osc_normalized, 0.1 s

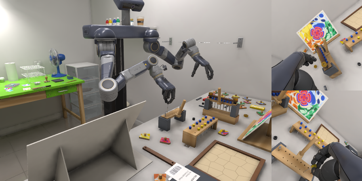R 429 -55 157, 0 0 -100, 100 2 0, 2, tips 14 39 124, 24 57 125, 6 54 125, -10 42 56, -22 42 51. L 462 270 249, 0 0 -100, -100 0 0, 96, tips 15 12 123, 21 -106 124, 4 -106 125, -13 -107 122, -28 -104 102. Base. Camera 958 -848 509, -67 68 -29, 71 70 -1

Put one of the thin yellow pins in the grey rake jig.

[0.000, 0.001, -0.015, 0.000, 0.000, 0.000, 1.00, -0.004, -0.006, 0.000, 0.003, 0.009, 0.003, 0.000, 0.000, 0.000, 0.000, 0.000, 0.000, 0.000, 0.000, 0.000, 0.000, 0.000, 0.000, 0.000, 0.000, 0.000, -1.00, 0.000, 0.000, 0.000, 0.000, 0.000, 0.000, 0.000, 0.000, 0.000, 0.000, 0.000, 0.000, 0.000, 0.000, 0.000, 0.000, 0.000, 0.000]
